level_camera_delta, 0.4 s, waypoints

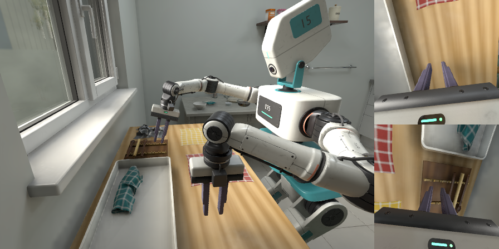R -145 405 898, -27 96 -3, -96 -27 -9, 24. L 67 418 447, -1 99 10, 100 0 9, 31. Base. Camera 485, -1 34 94, 100 1 0

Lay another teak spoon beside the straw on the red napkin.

R427523528500500509500 L500500500 B500500500
